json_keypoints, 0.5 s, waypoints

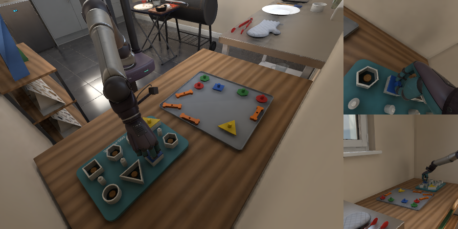R 700 -239 68, 0 0 -100, 100 -9 0, 9, tips 15 31 124, 24 56 126, 6 55 125, -10 43 56, -22 41 52. Base. Camera 1000 -356 564, -56 41 -72, 64 77 -7
{"arm": {"points": [700.0, -239.2, 188.1, 685.2, -237.3, 68.1, 714.4, -240.1, 68.1], "thumb": [14.6, 31.4, 124.3], "index": [23.5, 56.3, 125.7], "middle": [6.5, 55.0, 125.3], "ring": [-10.0, 43.1, 56.3], "little": [-21.7, 41.4, 51.8]}, "base": [0.0, 0.0, 0.000]}

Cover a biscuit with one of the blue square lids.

{"arm": {"points": [699.7, -214.3, 216.7, 675.0, -211.4, 96.8, 723.7, -216.1, 96.6], "thumb": [15.2, 24.7, 124.4], "index": [23.6, 67.0, 125.7], "middle": [6.5, 67.4, 125.5], "ring": [-10.0, 42.1, 59.3], "little": [-21.7, 41.4, 54.8]}, "base": [-0.1, -0.1, 0.000]}
